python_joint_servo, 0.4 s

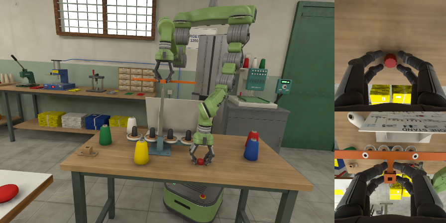R joints -20 1 89 26 114 156 11, 520 -40 379, 1 1 -100, -53 85 0, 8, tips 19 -11 146, 18 12 146, -18 18 146, -18 -20 146. L joints 2 18 14 45 153 92 91, 544 216 18, 0 0 -100, -50 86 0, 32, tips 19 24 147, 18 -24 147, -18 -24 147, -18 24 147. Torso joints 832. Base. Camera 1292 477 452, -82 -51 -25, -54 84 6
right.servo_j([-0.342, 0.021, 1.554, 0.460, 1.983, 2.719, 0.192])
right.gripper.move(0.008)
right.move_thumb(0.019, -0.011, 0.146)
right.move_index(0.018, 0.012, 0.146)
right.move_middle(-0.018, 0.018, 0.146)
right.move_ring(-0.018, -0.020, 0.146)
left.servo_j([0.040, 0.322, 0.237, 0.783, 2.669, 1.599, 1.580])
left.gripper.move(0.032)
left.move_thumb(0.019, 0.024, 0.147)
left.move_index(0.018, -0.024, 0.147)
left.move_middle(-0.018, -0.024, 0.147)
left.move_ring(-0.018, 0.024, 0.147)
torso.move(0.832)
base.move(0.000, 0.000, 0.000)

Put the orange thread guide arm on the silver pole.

right.servo_j([-0.347, 0.070, 1.505, 0.456, 1.991, 2.710, 0.205])
right.gripper.move(0.000)
right.move_thumb(0.019, 0.008, 0.137)
right.move_index(0.017, -0.015, 0.131)
right.move_middle(-0.019, -0.011, 0.132)
right.move_ring(-0.019, 0.007, 0.134)
left.servo_j([0.040, 0.322, 0.235, 0.782, 2.671, 1.596, 1.581])
